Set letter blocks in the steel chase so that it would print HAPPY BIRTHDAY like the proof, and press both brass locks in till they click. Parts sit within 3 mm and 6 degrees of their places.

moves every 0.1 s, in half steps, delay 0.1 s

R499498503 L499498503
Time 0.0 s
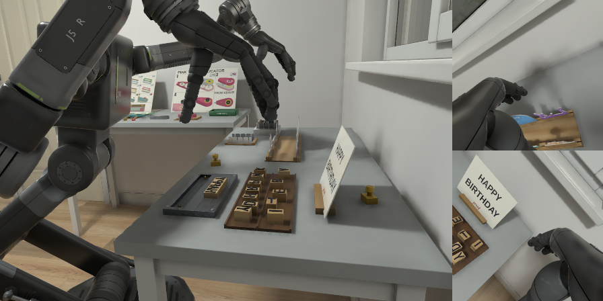C514 R499515365500600500600500507096t515488623i521606624m504606625r487607622l472604602e424522352 L534508497500600500400500493096t515512623i521394624m504394625r487393622l472396602e485482568

Rm500498500
Ri498500500m500481499r500489501l500498501
R496496501i496500500m500456485r500458494l502476507 L496498501
Ri495500500m502446462r502437467l506446496
Rm502461457r503452448l507440467
Ri498500500m502484471l505464455
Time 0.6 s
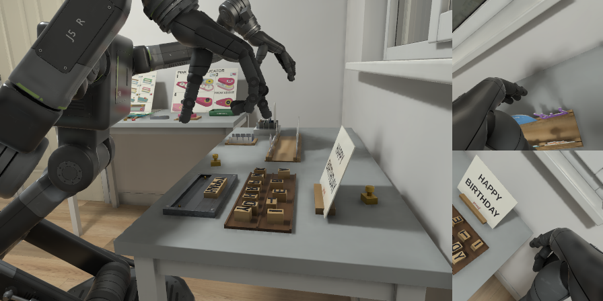C514 R499515365500600500600500507076t515488623i516605624m505551597r489548600l476560604e423523352 L534508497500600500400500493096t515512623i521394624m504394625r487393622l472396602e485482568

Rl501491467
Rm500499494l500501486
Rm500500495r500500498l500501496
Rr500500496l500501497 Lm500502500
Li498500500m500519499r500511501l500502501
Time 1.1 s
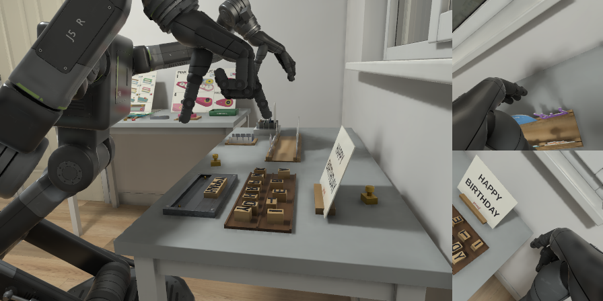C514 R499515365500600500600500507072t515488623i515606624m506543575r490540569l479539561e423523352 L534508497500600500400500493096t515512623i521394624m504394625r487393622l472396602e485482568

Li496500500m500544485r500542494l502524507
Li495500500m501554462r502563467l506554496
Lm502539457r503549448l507560468
Li498500500m501516471l504536455
Lm501503489l501509466
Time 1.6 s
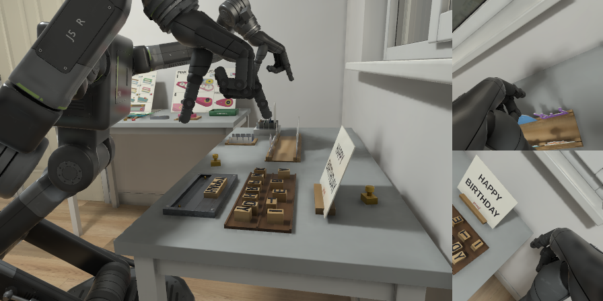C514 R499515365500600500600500507072t515488623i515606624m506543574r490540567l478539560e423523352 L534508497500600500400500493072t515512623i516396624m505455584r490460579l478460585e485482568

Lm501501494r500500496l500499485
Lm500500495r500499495l501499494
B501500496
Lm500500499 B504501485
B508502469
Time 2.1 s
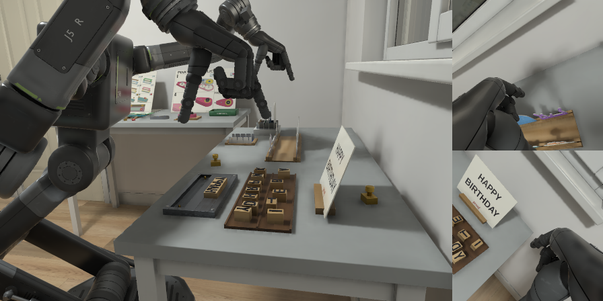C514 R498515365500600500600500506072t515488623i515606624m506543574r490540567l478539560e423523352 L534508496500600500400500494072t515512623i515394624m506456574r490460566l479461559e486482568

R501498502 B512503454
B515504442
B517505433
B519505428
B520504426
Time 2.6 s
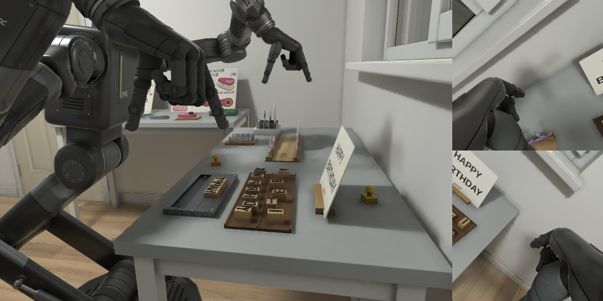C514 R481515350500600500599500487072t515488623i515606624m506543574r490540567l478539560e407522352 L542508471500600500401500513072t515512623i515394624m506457574r490460566l479461559e506482553

B519504429
B517504434
B514504444
B511503455
B508502470
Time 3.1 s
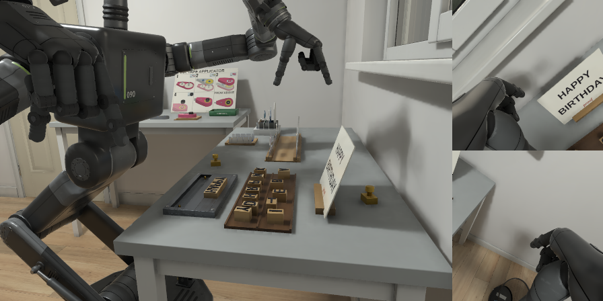C514 R456515336500600500593500464072t515488623i515606624m506543574r490540567l478539560e383523357 L544508440500600500407500536072t515512623i515394624m506457574r490460566l479461559e529481527

B504501485
hold
hold
hold
hold
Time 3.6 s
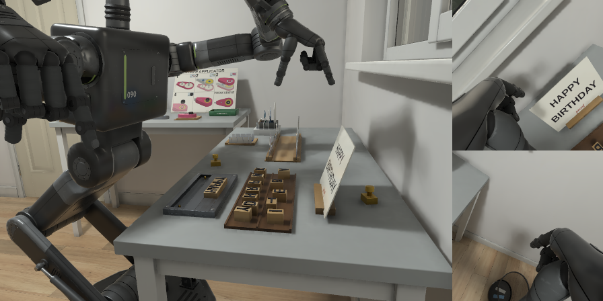C514 R451515335500600500592500460072t515488623i515606624m506543574r490540567l478539560e378523359 L543508435500600500408500540072t515512623i515394624m506457574r490460566l479461559e534481521

hold
hold
R499498503 L499500503
Re495498506 Le496494501
R499500503e493494511 Le494488502
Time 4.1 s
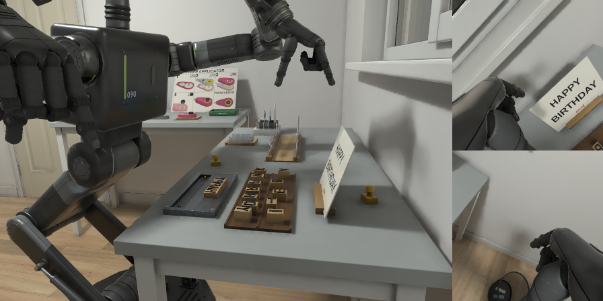C514 R451515335500600500592500460072t515488623i515606624m506543574r490540567l478539560e378523359 L543508435500600500408500540072t515512623i515394624m506457574r490460566l479461559e533482521

Re492490513 Le493484504
Re492490515 Le491486505
Re490486516 Le491482505
Re489484518 Le489480505
Re490484520 L499502503e489478505
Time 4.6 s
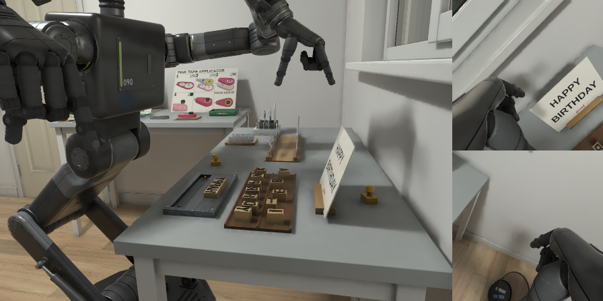C514 R451515335500600500592500460072t515488623i515606624m506543574r490540567l478539560e376520362 L543508435500600500408500540072t515512623i515394624m506457574r490460566l479461559e531477522

Re490482522 Le489476505
Re488482523 Le489476505
Re488480523 Le489476504
Re488478523 Le489474504
Re490480520 Le490476503
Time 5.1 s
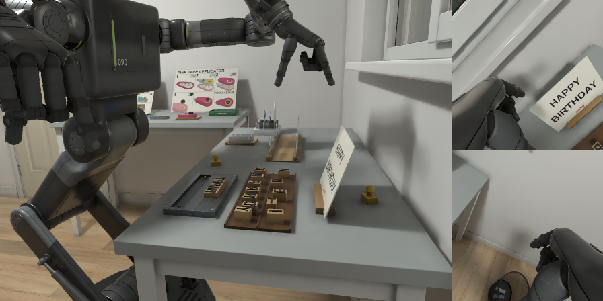C514 R451515335500600501592500460072t515488623i515606624m506543574r490540567l478539560e373515367 L543508435500600500408500540072t515512623i515394624m506457574r490460566l479461559e529471524

Re491480519 Le490478503
R499496503e493482517 L499498504e492482502
Re494484514 Le494482502
Re495488512 Le496486499
R501494502e497488509 L501496502e496488499
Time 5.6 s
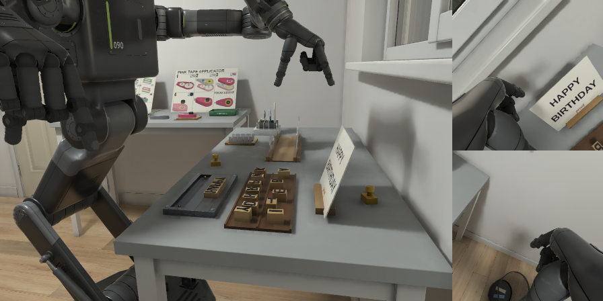C514 R451515335500600500592500460072t515488623i515606624m506543574r490540567l478539560e371509372 L543508435500600500408500540072t515512623i515394624m506457574r490460566l479461559e526466525

Re497492505 Le497492499
hold
hold
hold
hold
L499496503
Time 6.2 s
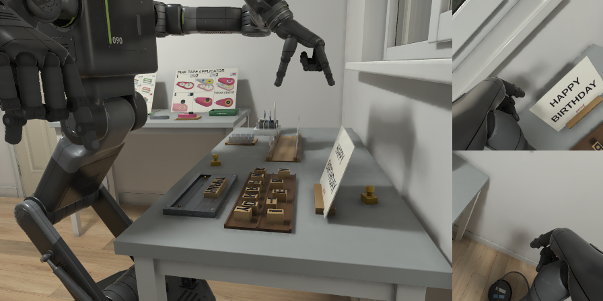C514 R451515335500600500592500460072t515488623i515606624m506543574r490540567l478539560e371508373 L543508435500600500408500540072t515512623i515394624m506457574r490460566l479461559e526464525

R501496504t500501500i500499500 Lt500499500i500501500
R509502514t500506502i500494502 L506502513498502501500t500494502i500506502
R522510531500498500500t500511501i500489501 L515510529494504502500t500489501i500511501
R540518553500496500500t500515501i500485501 L531520551489506505500t500485501i500515501
R554524573500494500500i500489500 L540528569485510507500i500511500
R564530583t500510500i500490500 L548534581483512507500t500490500i500511500
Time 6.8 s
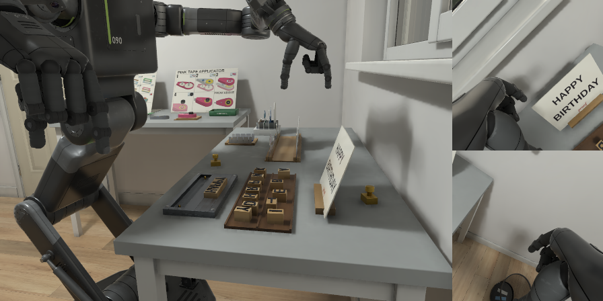C514 R456517340500600501592500461054t515500625i515593626m506543574r490540567l478539560e372509373 L546510440498600497409500542054t515500625i515407626m506457574r490460566l479461559e526467532

R567532586499496498500t500511500i500488500 L549536583482512510500t500489500i500512500e484522602
R567534586499494498500t500511500i500489500 L552538584482512510500t500489500i500511500e478518597
R565534587500494500500t500510500i500490500 L553538584482512510500t500490500i500512500e474516590
R564534585500494500500t500508500i500495500e557534516 L551538583482512510500t500491500i500505500
R566532584499494498500t500504499i500493499r500501499 L552536584482514510500t500496500i500502500
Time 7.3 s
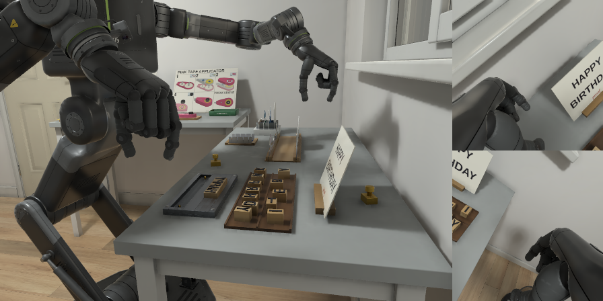C514 R473527362499600500594501466029t515516625i515576626m506543574r490540567l478539560e381514374 L559521461489598482415500552029t515484625i515425626m506457574r490460566l479461559e522473559

R567534586499494498500t500498500i500499500 L552538586485514511500t500490498i501514497m500500499r500500499l500500499
R565534587500494500500t500501500i500498500 L552538584485512511500t500498500i500503500m500499500r500499500l500500501
R564534585500494500500i500502500 L551538583485512511500t500493499i500506499m500500499l500499500
R566534584502494499500 L551540583485512511500t500502501i499495501m500500501l500500501
R566534584501494497500 L550536579485512511500
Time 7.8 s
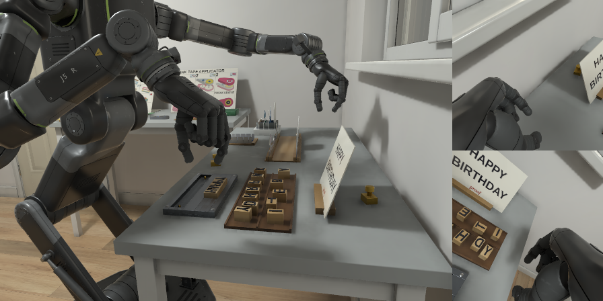C514 R491536385499600500596501471023t515520625i516572625m506543574r490541566l478539560e398523381 L573531482476592470421500562016t515475624i516434625m506456574r490459566l479461559e515478571

R564534585499494498500 L546534574487512511500t500503500r500501500
R564534585500494500500 L535526558488512508500i500498500
R564534585500494500500 L523518541492508507500
R564534583499496498500 L511508522497504503500
R564534585499494498500 L502502508
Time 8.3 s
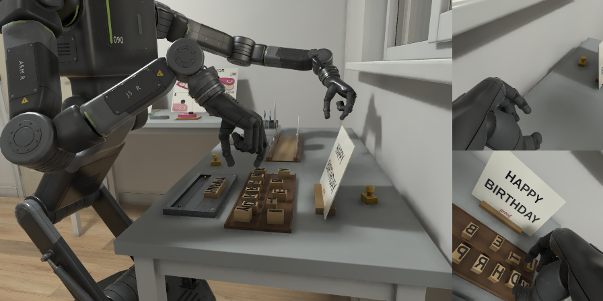C514 R508546407499600500597501476023t515521625i516573625m506543574r490541566l478539560e416530394 L583539499465586462427500569019t515477624i515430625m506456575r490460566l479461560e515485567

R561534581 L498498501
R558530578501494497500e555494535
R548526565e549484510
R535518544e540480494
R517510522500498500500e523486493
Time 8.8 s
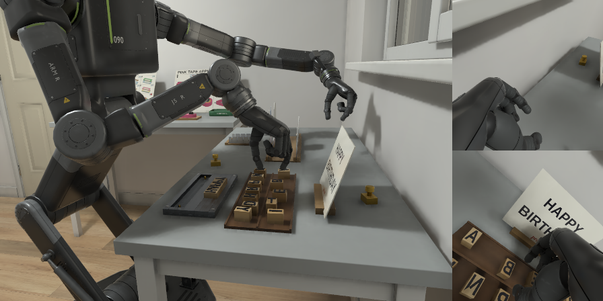C514 R525554428500600500598500480023t515521625i516573625m506543574r490541566l478539560e431530404 L584540500465586462428500569019t515477624i515430625m506456575r490460566l479461560e515486566

R504502507e510494497
Re501500497
hold
hold
hold
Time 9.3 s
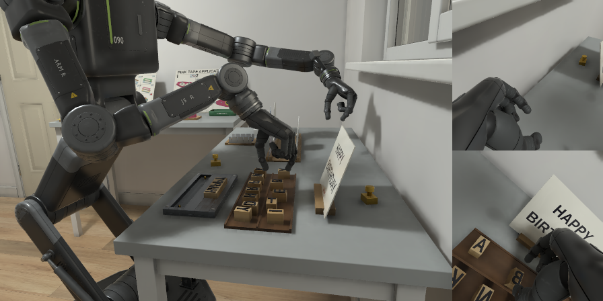C514 R527556431500600500598500481023t515521625i516573625m506543574r490541566l478539560e434528403 L584539500465586463428500569019t515477624i515430625m506456575r490460566l479461560e515486566

R497496499 L497496499
R497496497 L497494499
R497496497 L497494499
hold
hold
R498514501
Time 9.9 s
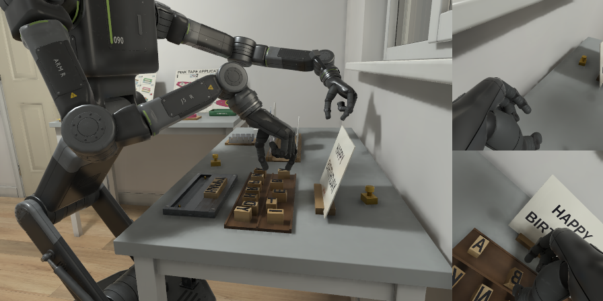C514 R527556431500600500598500481023t515521625i516573625m506543574r490541566l478539560e434528403 L584539500465586463428500569019t515477624i515430625m506456575r490460566l479461560e515486566

R498530501501498497500
R496538501501496497500
R497532499t500503500i500498500
R498518501500498500500t500505500i500496500
R498508501t500505500
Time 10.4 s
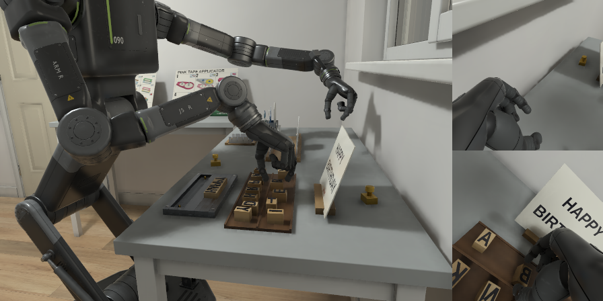C514 R527563431500600500599500483021t515522625i516572625m506543574r490541566l478539560e431529403 L584539500465586463428500569019t515477624i515430625m506456575r490460566l479461560e515486566

Rt499505500i499496500
Ri499496500
Rt500499500i500498500
Rt501505499i501495499
Rt501511497i501490497m500500497r500500497l501500497
R497494499t502516496i502487497
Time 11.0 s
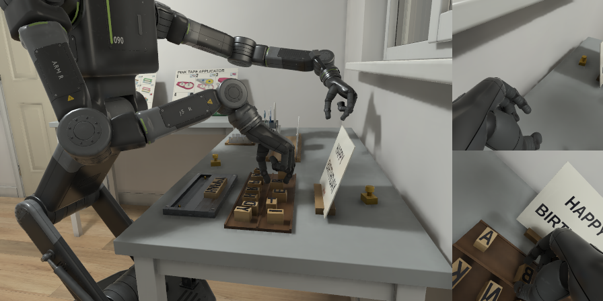C514 R527564431500600500599500484015t515526625i515569625m506543574r490541566l478539560e431529404 L584539500465586463428500569019t515477624i515430625m506456575r490460566l479461560e515486566

R497476499t501514496m500500497r500500497
R493458498t501514496i501487497m500500497r500500497l501500498
R466456492499502498500i501486496m500500497l501500498
R432466484499502496500m500500497r500500497l500500498
R407482477500504494500m500500497r500500497l500500498
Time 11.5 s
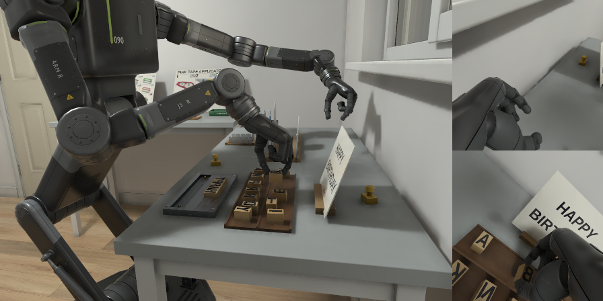C514 R525557430501600500599499483013t515529624i515568625m506543569r490540561l479539555e430529402 L584539500464586463428500569019t515477624i515430625m506456575r490460566l479461560e515486566

R395492474500504494500
R391500473499504496500m500500497r499501498l500501498e398502461
R391500473499504496500
R393500473499504496500
R393500473498504494500m500501499r500501499l500501499
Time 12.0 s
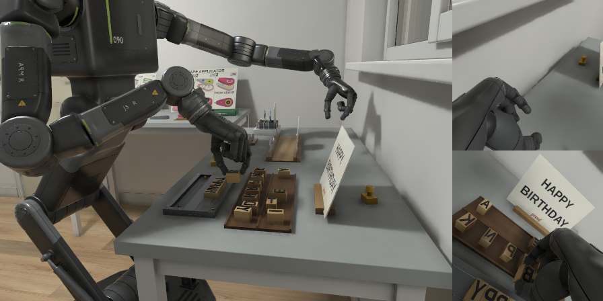C514 R499555424506600499598494480013t515528624i515568625m506543564r490541558l479540553e405531393 L584539500465586463428500569019t515477624i515430625m506456575r490460566l479461560e515486566

R397502473498504494500
R407504477499504496500
R435514480m500501499r500501499l500501499
R466524485500502500500
R487520492
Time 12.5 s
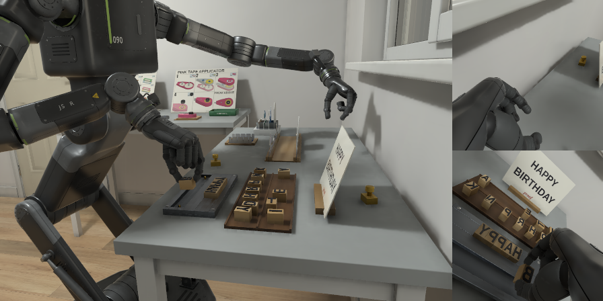C514 R475557418510599498597489477013t515528624i515568625m506545563r490542556l478542551e378523386 L584539500465586463428500569019t515477624i515430625m506456575r490460566l479461560e515486566

hold
hold
hold
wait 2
R502500499
hold
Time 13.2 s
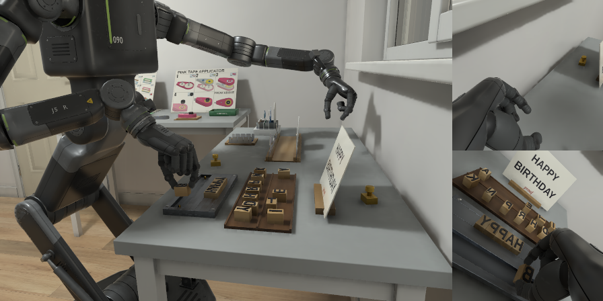C514 R473559417510599497597490476014t515528624i515568625m506545562r490543556l478542551e376522386 L584539500465586463428500569019t515477624i515430625m506456575r490460566l479461560e515486566

hold
hold
R497506499501496497500
R497512499501492497500
R499514496
R499510496
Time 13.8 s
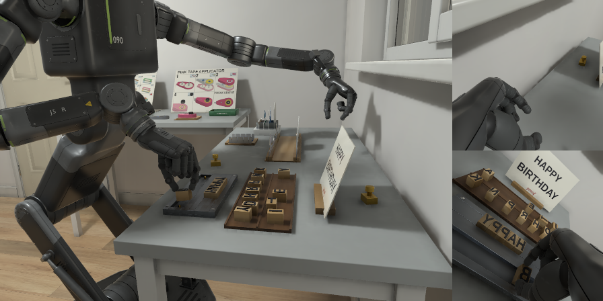C514 R473561417511599498597489479003t516535622i516560623m506545562r490543556l478542551e375521385 L584539500465586463428500569019t515477624i515430625m506456575r490460566l479461560e515486566

R497506499501500502500t500503500i500498500
R495508497502500506500t500496502i500502501m500500502r500500501l501499501
R499510496504500513500m500499503r500499502l501499502
R504514492503500518500t500497501m500500502
R504516492502500514500t500496501i500501500m500500502r500499502
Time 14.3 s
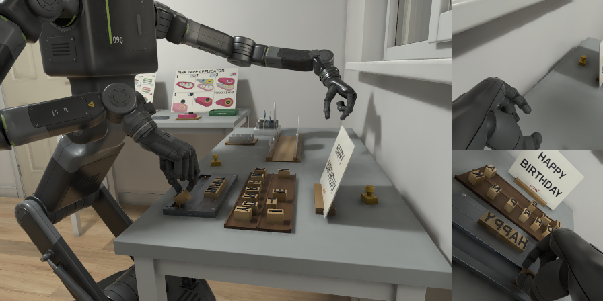C514 R474562417506600500598494480002t516536623i516562624m506544564r490542557l478541552e376521384 L584539500465586463428500569019t515477624i515430625m506456575r490460566l479461560e515486566

R502516493t499492501i499506501m500497504r500497503l500500503
R500516494t499490501i499509501m500500506r500499506l500499504
Rt499492501i499507501m500500504e501496496
Rm500500503
Rt500498500m500500502r500500502l500500502
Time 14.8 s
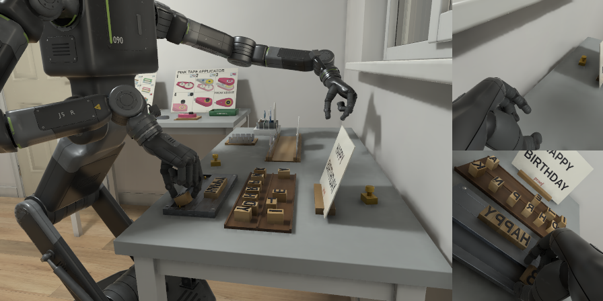C514 R474565416501600500598499480019t515524624i515570625m506544570r490540564l478540557e379521383 L584539500465586463428500569019t515477624i515430625m506456575r490460566l479461560e515486566

Rm500500502r500500502
Rm500500502
Rt500497500i500503500m500500502l500499501
R499498498
R498498494501504502500t500497500l501499501
R496500489501512502500
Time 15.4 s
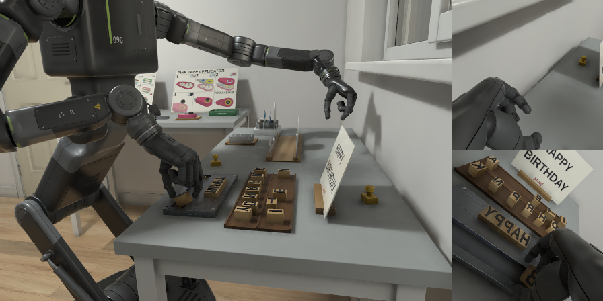C514 R474564416501600501598499479023t515520624i515574625m506543574r490540566l478539559e379521383 L584539500465586463428500569019t515477624i515430625m506456575r490460566l479461560e515486566

R497500484501518502500
R497500484499518503500
R498500488498514501500
R498500494
hold
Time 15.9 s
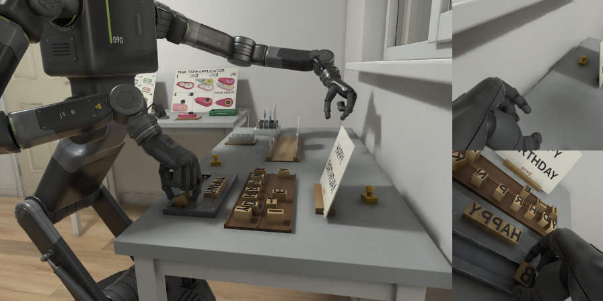C514 R473565413500600500594500466025t515519624i515574625m506543574r490540566l479539560e379523385 L584539500465586463428500569019t515477624i515430625m506456575r490460566l479461560e515486566

hold
Rt500505500i500495500
hold
Rt500505500i500495500
Rt500504500i500495500
Rt500501500i500498500
